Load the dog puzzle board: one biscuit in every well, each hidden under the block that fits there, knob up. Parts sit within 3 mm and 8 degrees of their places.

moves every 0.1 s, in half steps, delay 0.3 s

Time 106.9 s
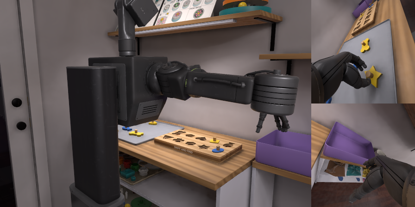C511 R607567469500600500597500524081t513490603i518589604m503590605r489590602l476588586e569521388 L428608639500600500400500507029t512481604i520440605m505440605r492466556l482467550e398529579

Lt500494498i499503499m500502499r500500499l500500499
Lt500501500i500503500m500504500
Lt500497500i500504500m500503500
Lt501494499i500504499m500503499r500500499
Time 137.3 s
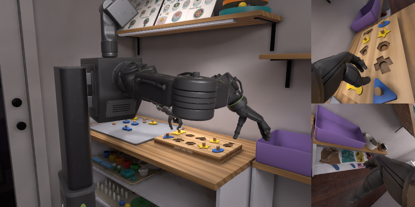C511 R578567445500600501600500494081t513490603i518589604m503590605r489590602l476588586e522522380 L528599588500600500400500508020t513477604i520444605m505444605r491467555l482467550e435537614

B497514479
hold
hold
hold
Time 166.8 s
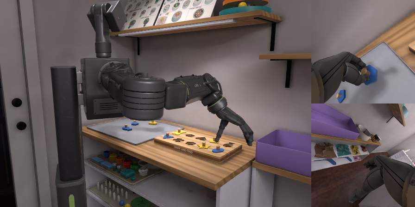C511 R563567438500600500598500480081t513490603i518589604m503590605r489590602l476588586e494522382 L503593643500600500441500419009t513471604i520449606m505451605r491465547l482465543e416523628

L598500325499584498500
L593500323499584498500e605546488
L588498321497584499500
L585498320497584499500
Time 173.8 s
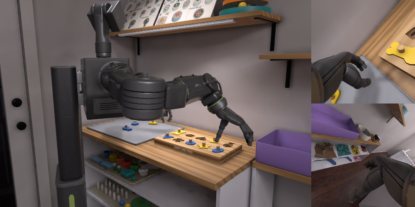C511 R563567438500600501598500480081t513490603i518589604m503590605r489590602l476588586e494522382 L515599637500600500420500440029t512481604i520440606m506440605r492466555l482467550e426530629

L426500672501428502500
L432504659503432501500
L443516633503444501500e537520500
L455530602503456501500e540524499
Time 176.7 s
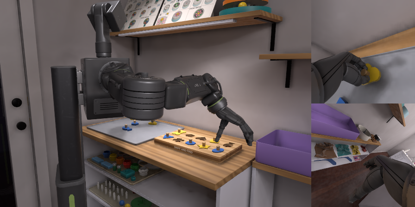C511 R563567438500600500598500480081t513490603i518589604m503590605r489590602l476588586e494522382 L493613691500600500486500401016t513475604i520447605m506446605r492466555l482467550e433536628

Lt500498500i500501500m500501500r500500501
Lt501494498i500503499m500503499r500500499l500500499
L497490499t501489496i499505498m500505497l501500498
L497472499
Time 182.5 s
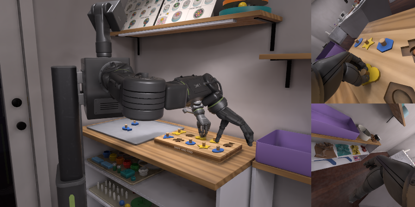C511 R563567438500600501598500480081t513490603i518589604m503590605r489590602l476588586e493522382 L565608581500600500463500593009t513472604i520451605m506450605r492465547l482465543e487547600

Lt501493498i499504499r500499500
Lt500498500i500501500m500501500r500499500
Lt500501500i500499500m500499500r500501500
Lt500501500i500499500m500498500r500501500
Lt500502500i500498500m500498500
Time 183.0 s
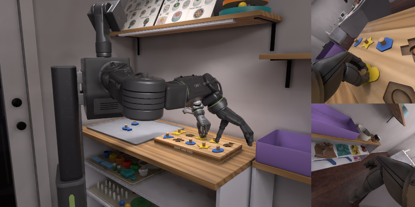C511 R563567438500600501598500480081t513490603i518589604m503590605r489590602l476588586e493522382 L565608581500600500463500593009t513472604i520451605m506451605r492465547l482465543e487548600

Lt500502500i500497500m500497500
Lt500502500
Li500496500m500496500r500500502l500500501
Lr500501505l501503503
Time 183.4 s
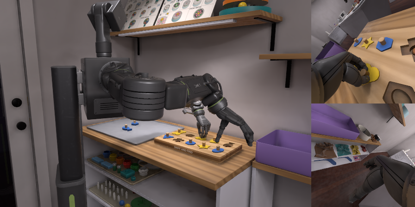C511 R563567438500600501598500480081t513490603i518589604m503590605r489590602l476588586e493522382 L565609582500600500463500593013t513474604i521449605m506449605r492465547l482465543e487548600

Lt500501500l500501503
L498496501i499499500r500501503l500502505
L497488499r500500502
L496476500l501501503
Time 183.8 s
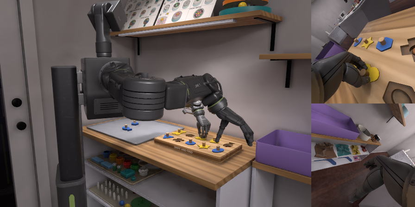C511 R563567438500600501598500480081t513490603i518589604m503590605r489590602l476588586e493522382 L565609582500600500463500593018t512476604i521445605m506445605r492465549l482465544e487548600

L496460500r499500503
L496450501r499500502l501500502
L498452501l500500501
L498462501r500500501
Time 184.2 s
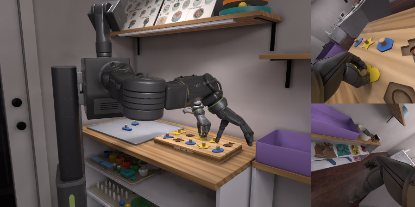C511 R563567438500600501598500480081t513490603i518589604m503590605r489590602l476588586e493522382 L565607581500600500463500593020t512477604i520444605m506444605r492466553l482467548e487547600

L498476501
hold
hold
hold
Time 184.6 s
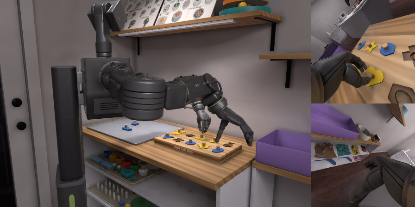C511 R563567438500600501598500480081t513490603i518589604m503590605r489590602l476588586e493522382 L565600582500600500463500593020t512477604i520444605m506444605r491466555l482467550e486545603

hold
B498503500
L496500500 B494512500
L494498502500500500500 B487526500
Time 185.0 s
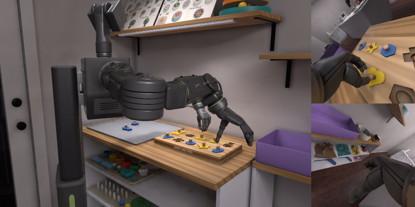C511 R563567438500600501598500480081t513490603i518589604m503590605r489590602l476588586e493522382 L565599582500600500463500593020t512477604i520444605m506444605r492466555l482467550e486544603

L490498506 B481539501
B476548501
B474552501
B473553500
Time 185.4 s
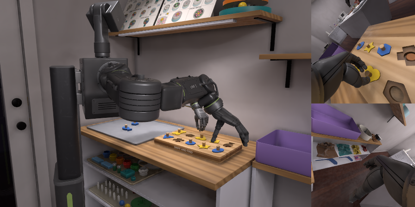C511 R559568442499600501598501480081t513490603i518589604m503590605r489590602l476588586e489522385 L560599586500600501463499593020t512477604i520444605m506444605r492466555l482467550e482544607

B475550500
B478543500
B484532501
B490520501
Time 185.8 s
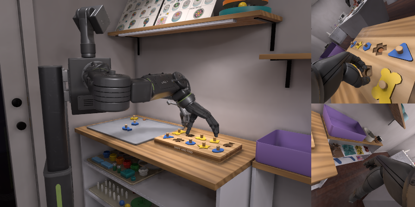C511 R539566461500600500598500480081t513490603i518589604m503590605r489590602l476588586e473522402 L541599605500600500463500593020t512477604i520444605m506444605r492466555l482467550e464544624

hold
hold
hold
hold
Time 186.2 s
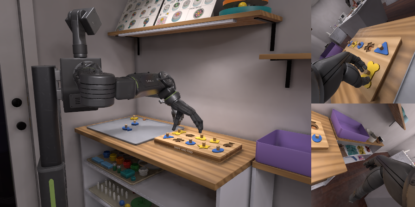C511 R529566471500600500598500480081t513490603i518589604m503590605r489590602l476588586e461521413 L531599615500600500463500593020t512477604i520444605m506444605r492466555l482467550e453544635

hold
hold
hold
hold
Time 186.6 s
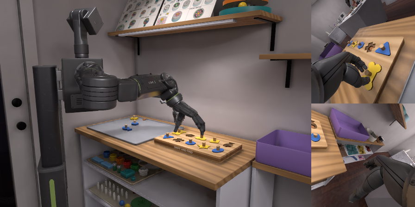C511 R531567469500600501598501480081t513490603i518589604m503590605r489590602l476588586e461522413 L532599613500600500463500593020t512477604i520444605m506444605r492466555l482467550e453544635

hold
hold
hold
hold
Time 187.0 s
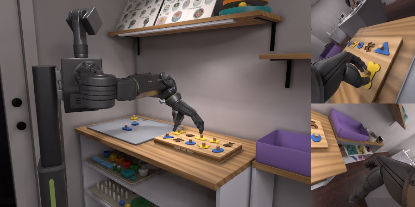C511 R530567470500600501598500480081t513490603i518589604m503590605r489590602l476588586e461522413 L532599613500600500463500593020t512477604i520444605m506444605r492466555l482467550e453544635

L489498515500490500500t500506500i500495500m499495500
L479498534500478500500t500508500i500492500m499492500
L464500561500462500500
L450500586499448498500m500496500
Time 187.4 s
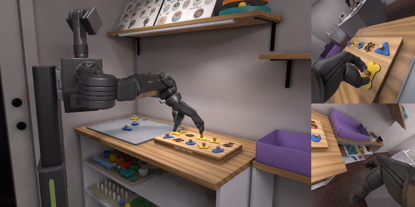C511 R530567470500600501598500480081t513490603i518589604m503590605r489590602l476588586e461522413 L532599613500600500463500593020t512477604i520444605m506444605r492466555l482467550e453544635

L437500613499432498500
L427498632499418498500e377488576
L421498647500408500500e373474571
L415498656500402500500e373466561
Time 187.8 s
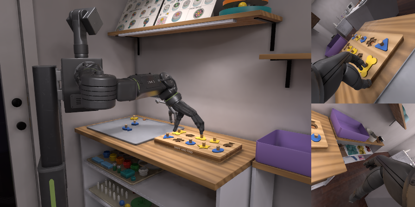C511 R531567470500600501598500480081t513490603i518589604m503590605r489590602l476588586e461522413 L526599623500600500444500583035t512484604i520437605m505436605r492466555l482467550e444545642

L412500659498400501500e384464548
L413498661499400498500
L413500661499398498500
L413500661500398500500
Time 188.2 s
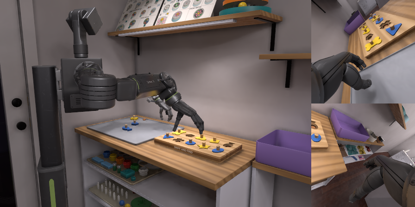C511 R530567470500600501598500480081t513490603i518589604m503590605r489590602l476588586e461522413 L514599647500600501410500544036t512485604i520436605m505436605r492466555l482467550e424542654

L413498661500398500500
L411498662500398500500
L412498664500398500500
L413500661500398500500
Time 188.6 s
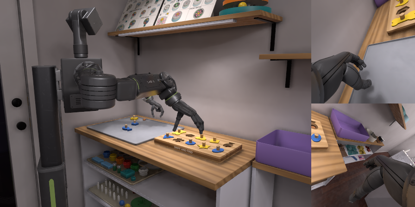C511 R530567470500600501598500480081t513490603i518589604m503590605r489590602l476588586e461522413 L500599674500600500401500488036t512485604i520436605m505436605r492466555l482467550e407536659

L417500655502402499500
L425504641503410501500e516504498
L437516617503424501500e532508498
L451530593501440502500e541516495
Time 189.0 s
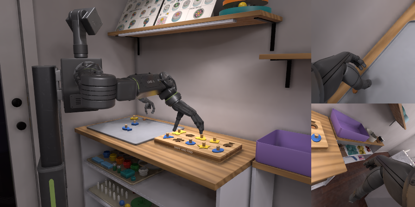C511 R530567470500600501598500480081t513490603i518589604m503590605r489590602l476588586e461522413 L486599700501600499423500437036t512485604i520436605m505436605r492466555l482467550e400533660

L467540558501460502500e538524492
L483542528
L493530509
hold
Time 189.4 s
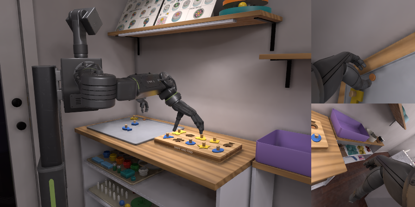C511 R530567470500600500598500480081t513490603i518589604m503590605r489590602l476588586e461521413 L476602719501600499455500411036t512485604i520436605m505436605r492466555l482467550e403534660

hold
hold
hold
L499500498
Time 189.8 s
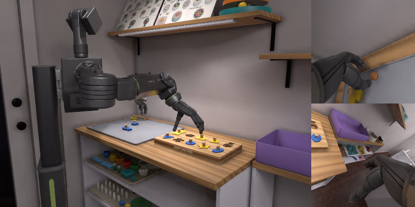C511 R530567470500600500598500480081t513490603i518589604m503590605r489590602l476588586e461521413 L475607722500600500460500408036t512485604i520436605m505436605r492466555l482467550e407537659

hold
L498506494
L497514493
L496522489
L496526489
L496528489
L496528489
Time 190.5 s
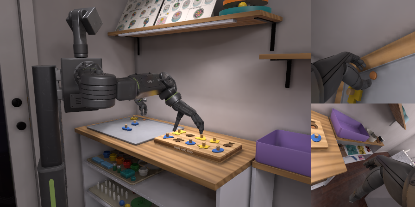C511 R530567470500600500598500480081t513490603i518589604m503590605r489590602l476588586e461521413 L475608721500600500460500408036t512485604i520436605m505436605r492466555l482467550e407538659

L497526493
L498520494
L499512496
L496504495502500499500
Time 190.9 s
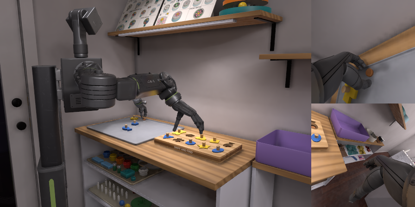C511 R530567470500600500598500480081t513490603i518589604m503590605r489590602l476588586e461521413 L474612720500600500460500408036t512485604i520436605m505436605r492466555l482467550e407540658

L494500490
L492500484
L489500478
L488500475
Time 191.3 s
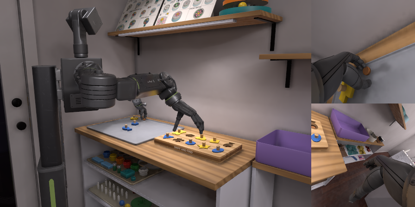C511 R530567470500600500598500480081t513490603i518589604m503590605r489590602l476588586e461521413 L474615719500600500460500408036t512485604i520436605m505436605r492466555l482467550e408541658

L488500475
L489498478
L492490486
L497480497
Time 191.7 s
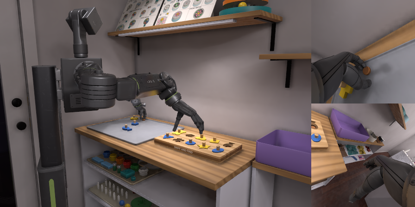C511 R530567470500600500598500480081t513490603i518589604m503590605r489590602l476588586e461521413 L473615716500600501460501408036t512485604i520436605m505436605r492466555l482467550e405540658

L503466507
L505456513
L504458511
L500466506
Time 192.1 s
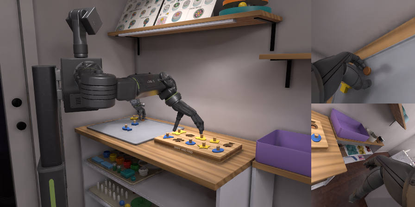C511 R530567470500600500598500480081t513490603i518589604m503590605r489590602l476588586e461521413 L472614714500600501460501408036t512485604i520436605m505436605r492466555l482467550e402539659

L499478503
hold
hold
hold
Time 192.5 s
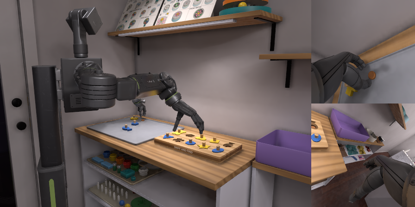C511 R530567470500600500598500480081t513490603i518589604m503590605r489590602l476588586e461521413 L473608716500600500460500408036t512485604i520436605m505436605r492466555l482467550e401536659

hold
hold
hold
L500498496
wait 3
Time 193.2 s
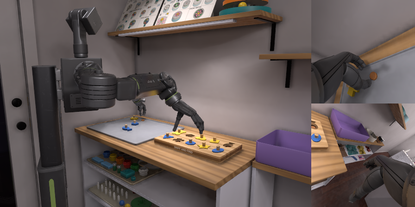C511 R530567470500600500598500480081t513490603i518589604m503590605r489590602l476588586e461521413 L473607716500600500460500408036t512485604i520436605m505436605r492466555l482467550e401536660

hold
L500516500
L502532499
L502546499
L500550500t500498500i500502500m500502500
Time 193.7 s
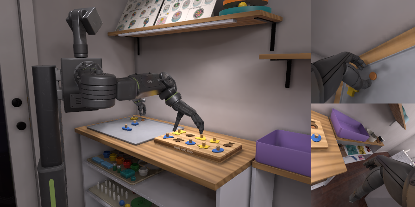C511 R530567470500600500598500480081t513490603i518589604m503590605r489590602l476588586e461521413 L473607716500600500460500408036t512485604i520436605m505436605r492466555l482467550e401536660

L499542498t500495500i500504500m500505500
L499532498i500504500
L499518498i500504500m500504500
Lt500497500i500504500m500504500
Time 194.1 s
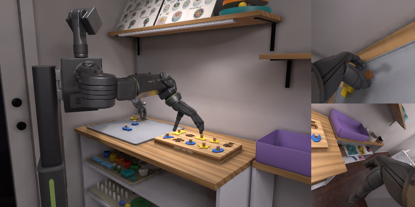C511 R530567470500600500598500480081t513490603i518589604m503590605r489590602l476588586e461521413 L473614716500600500460500408034t512484604i520437605m505437605r492466555l482467550e404539659

Li500504500m500504500
Lt500497500i500504500
Lt500497500
Li500501500
